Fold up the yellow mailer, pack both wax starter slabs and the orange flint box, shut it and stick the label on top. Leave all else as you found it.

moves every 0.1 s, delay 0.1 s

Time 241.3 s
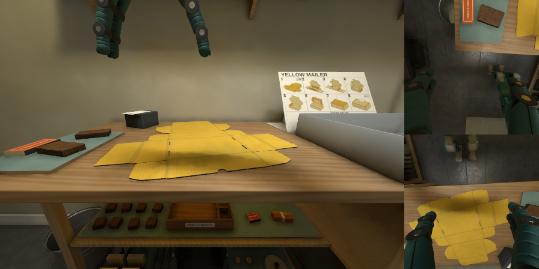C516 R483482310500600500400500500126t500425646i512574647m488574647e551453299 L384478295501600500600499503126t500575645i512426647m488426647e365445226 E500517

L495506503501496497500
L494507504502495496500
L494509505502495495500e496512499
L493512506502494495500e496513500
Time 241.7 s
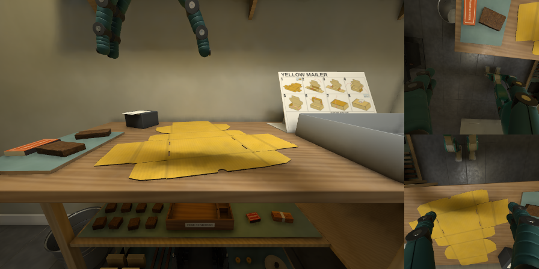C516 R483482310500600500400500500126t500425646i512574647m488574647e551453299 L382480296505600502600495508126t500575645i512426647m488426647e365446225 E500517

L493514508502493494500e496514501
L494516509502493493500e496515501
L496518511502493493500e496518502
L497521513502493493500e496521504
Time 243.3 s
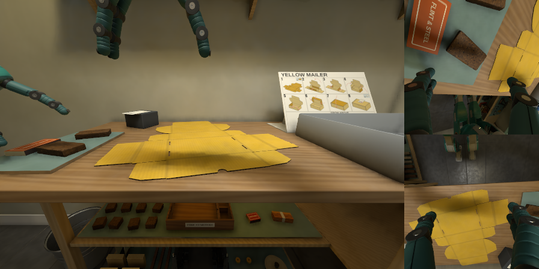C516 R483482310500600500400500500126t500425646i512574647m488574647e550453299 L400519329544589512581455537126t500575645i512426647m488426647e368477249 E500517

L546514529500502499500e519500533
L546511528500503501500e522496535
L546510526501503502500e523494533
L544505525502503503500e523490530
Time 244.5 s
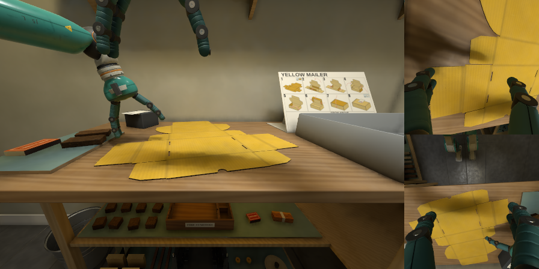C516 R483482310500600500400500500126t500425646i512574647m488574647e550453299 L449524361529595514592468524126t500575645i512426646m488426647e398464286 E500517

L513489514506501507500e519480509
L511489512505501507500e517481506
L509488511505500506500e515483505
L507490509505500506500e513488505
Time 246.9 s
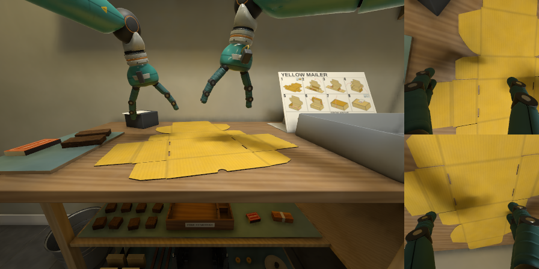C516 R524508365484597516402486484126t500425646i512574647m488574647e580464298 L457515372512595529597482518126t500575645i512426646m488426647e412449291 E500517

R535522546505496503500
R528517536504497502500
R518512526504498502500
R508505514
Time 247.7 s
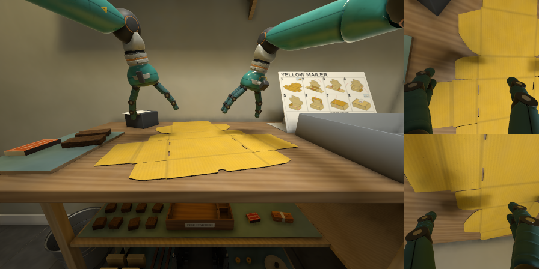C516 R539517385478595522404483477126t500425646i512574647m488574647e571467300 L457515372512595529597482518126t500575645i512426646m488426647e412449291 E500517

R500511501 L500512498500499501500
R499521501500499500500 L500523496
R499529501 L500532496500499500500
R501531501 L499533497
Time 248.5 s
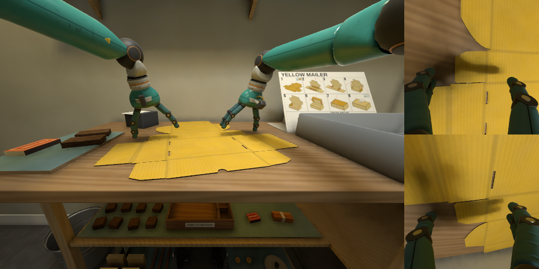C516 R540534385478595522404483477126t500425646i512574647m488574647e569476300 L457533369511595529597483519126t500575645i512426646m488426647e411457292 E500517

R500506491500501500500 L501507496500501500500
R501505483499503500500 L501503492500503500500
R502505477499504501500e539505491 L500503489500504500500
R502504475499505501500t500503501 L500502488500503500500
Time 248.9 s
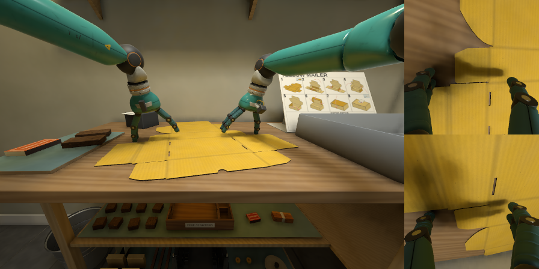C516 R539535382479595523404484478126t500423645i512574647m488574647e577478298 L457535368511595529597483517126t500575645i512426646m488425646e410457292 E500517

R502504474498505502500 L500502487499503499500m500502501
R501504475498505502500t500504502 L500502487499504499500
R501504475498505502500 L500502487499504499500
R502504474498505502500t500505502 L500502487500504499500m500503501
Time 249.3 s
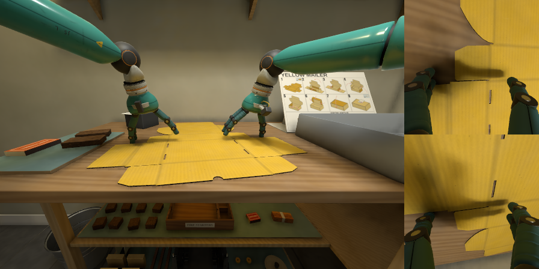C516 R540535371481595525402485484126t500423644i512574647m488574647e593478293 L458535362512595528598484510126t500575645i512426646m488425646e406456290 E500517

R502504474498505502500 L501502488500504499500
R501504475498505502500t500505502 L501502488499503499500
R501505475498505502500t500505502 L500502488499503499500
R501505475499505502500 L500502488500504499500m500503501
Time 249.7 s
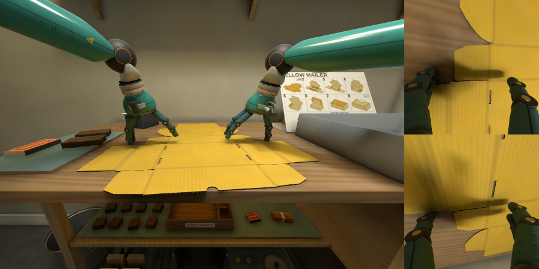C516 R541535361482595526402484490126t500424645i512574647m488574647e601478289 L458535357514595527599484504126t500575645i512426646m488425646e403455288 E500517

R501505476498504502500 L500502488500503499500m500504502
R501504478498504502500t500505502e514498491 L501500489499503499500
R501500487 L500492496
R501496497 L500482502e499489497
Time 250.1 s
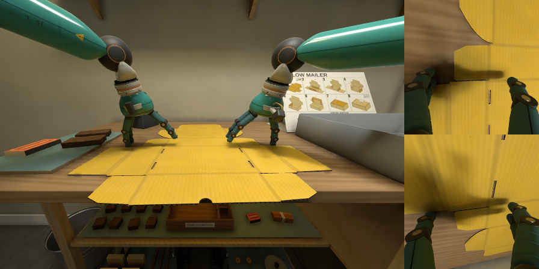C516 R541535353484595527401485495126t500425645i512574647m488574647e605478286 L458535353515595526599484499126t500575645i512426646m488426647e401454287 E500517

R500491502 L506469498m500500499
R499486502t500499500 L512462488500498499500t500496500i500505500m500502499
R497483498t500497499 L515468477500491498500t500488500i500512500m500509499
R494481495 L516478470499482496500t500488500i500512500m500511500
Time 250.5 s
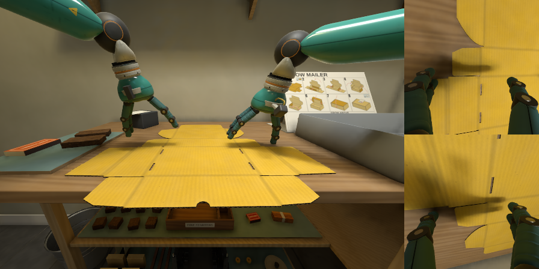C516 R541532352483595526402483496126t500428647i512574647m488574647e606476286 L461523351516595526599483500126t500574646i512427647m488429647e400448285 E500517

R491481492499501499500t500498499 L516491464499474494500t500490500i500511500m500511500
R489482491 L516498460499468493500t500493500i500511500m500510500
R484484489497500498500 L517501457498464492500t500494500i500511500m500510500e502487497
R481487488496500497500 L517502456498463492500t500495500i500511500m500510500e508488501
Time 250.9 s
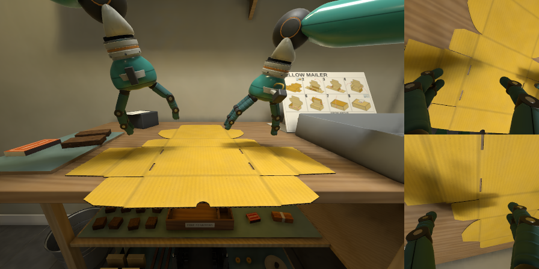C516 R537523349484595525401484497126t500425646i512574647m488574647e605472287 L468517336514594531591476535101t500560646i512442647m488443647e398442282 E500517

R478491488496500496500 L518502456498463492500t500494500i500504500m500503500e510490504
R476495487495500495500 L517502456498463491500t500493500i500504500m500504500e515494507
R474499487494500494500 L517501456498463491500t500492500i500503500m500504500e519494509
R474502487494500494500 L517501457498464492500t500496500i500507500m500507500
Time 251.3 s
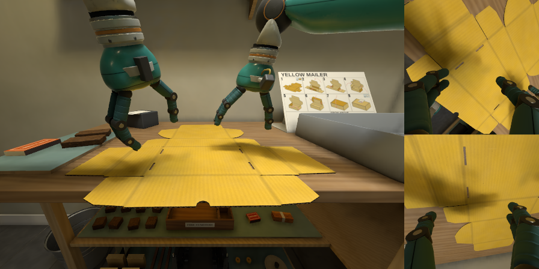C516 R527519343490598518400490498126t500425646i512574647m488574647e594469293 L477518315506594534550467580083t500552646i512452647m488451647e405437284 E500517

R478502489495500495500 L515501463498468493500t500501500i500502500m500502500
R483502491496500496500 L513501469499473494500t500498500
R485502493496500496500 L510501477499480495500t500489499i500507499m500508499
R487501494497500497500 L506501484499487496500t500497500i500499500m500499500
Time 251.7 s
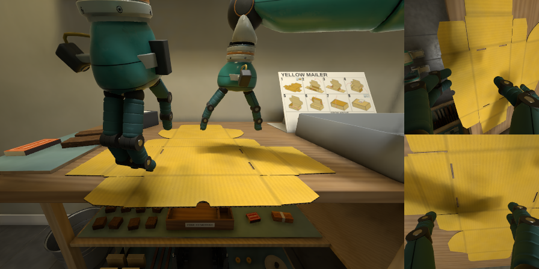C516 R519520339497599512400497499126t500425646i512574647m488574647e586469296 L482518301501594534512466593078t500550646i512455647m488455647e413436288 E500517

R492501496498500498500 L503501492499493498500t500501500m500498500
Lt500504500
hold
L500500500
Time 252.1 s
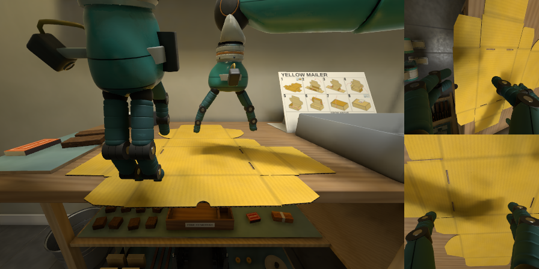C516 R516520337500600509400500499126t500425646i512574647m488574647e582468298 L484518296499594533498467594074t500546646i512455647m488455647e416436289 E500517

hold
hold
R500512501e500501500 L501515499504500500500e509505505
R501525501e502510499 L502530499509500500500
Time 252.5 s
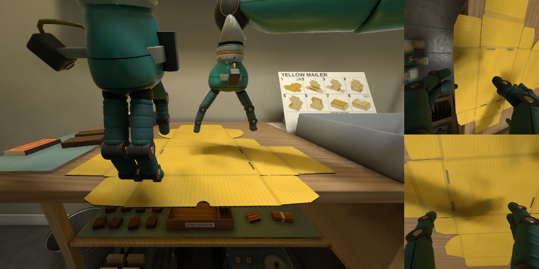C516 R516520337500600509400500499126t500425646i512574647m488574647e582468298 L484518296499594534498466594075t500547646i512455647m488454647e416436289 E500517

R501531500 L502540498512500500500
R501531500500499501500 L503540498513500499500
R500524500 L502531503511500499500
R500518500 L501520511507500500500
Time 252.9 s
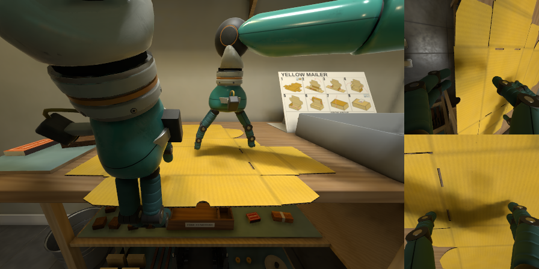C516 R516533337499600509400500498126t500425646i512574647m488574647e582474297 L485535296499587549499451587076t500547646i512455647m488454647e425447295 E500517

R500514500 L500509517503499500500e500505501
R500514500 L500502518e496496498
R500509500 L500493513499500500500
L500487506497501500500
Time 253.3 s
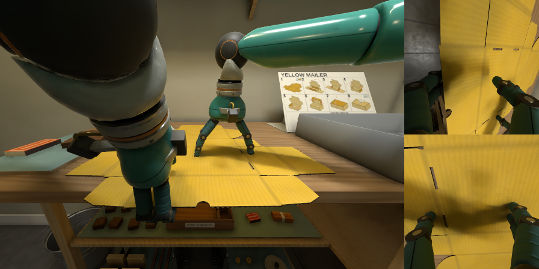C516 R516538337499600509400499498126t500424645i512574647m488574647e582477297 L485538303498585553498447585076t500547646i512454647m488454647e426451297 E500517

L499482506495500500500
L499477509493500500500
L499475516491500500500
Rt500502501 L500475522488500500500m500502500
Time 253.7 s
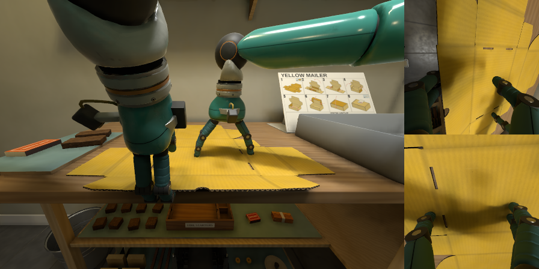C516 R516538337499600509400499498126t500424645i512574646m488574647e582477297 L485530305499589546498454589078t500547646i512452647m488452647e422445294 E500517

L500479527486500500500i500503500
L500485531484500500500m500504500e493492495
L501492534484500500500i500505500
Ri500499501 L501498536485500499500m500506500
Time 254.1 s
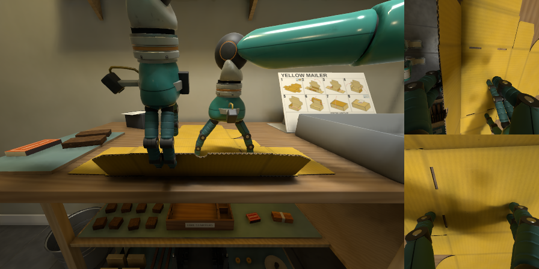C516 R516538338499600509400499499126t500424645i512575646m488574647e582477297 L484523318499597523498476597079t500547646i512451647m488450647e417440291 E500517

L501505533487500499500i500507500m500507500
Rt500503501i500498501 L501510529490500500500m500507500
L501512525492500500500i500507500m500507500
L500512520493500500500
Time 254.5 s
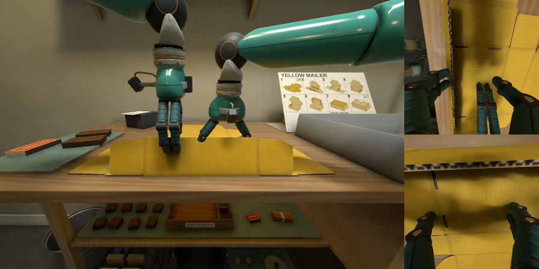C516 R516538338499600509400499499126t500424645i512575646m488574647e582477297 L484525328499600508498492600077t500547646i512453646m488453646e419444293 E500517

L500502503497500500500
L500490484502500500500t500498500i500503500m500503500
Ri500497501 L500484468505500500500t500497500i500500501m500499500
L497483460506500500500t500497500i500499500m500499500e485477488
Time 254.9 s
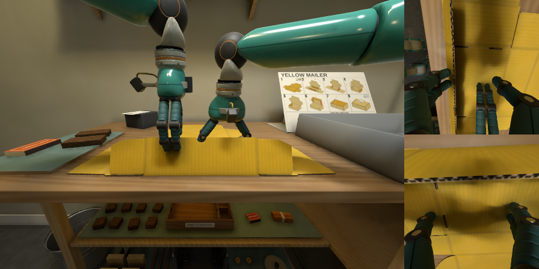C516 R516537337499600509400499499126t500424645i512575646m488574647e582477297 L484524326500600506498494600074t500546646i512455647m488455647e420446294 E500517

L490475466503500501500t500497500e481475485
Rt500504502 L481470472500499502500i500503500m500503500e478477483
Ri500496502 L476483470497499504500t500486498i500512499m500512499e479487486
L473502462495500505500t500475495i500521498m500522498e482495489
